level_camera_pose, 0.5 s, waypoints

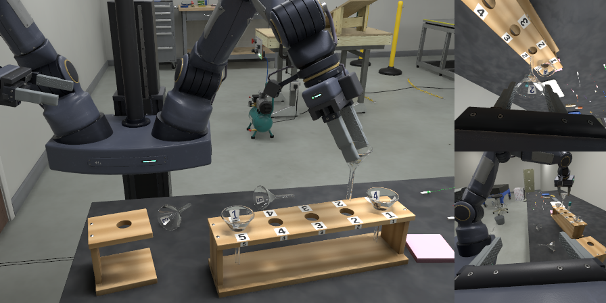R -343 219 822, 97 23 9, 10 -2 -99, 110. L 207 261 623, 44 86 -25, 50 0 87, 53. Camera 485, 0 40 92, 100 1 0
R414555455597523509510498401110 L552565406544586475550500587053

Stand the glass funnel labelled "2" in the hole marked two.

R414555456 L551575406544587476549500587048
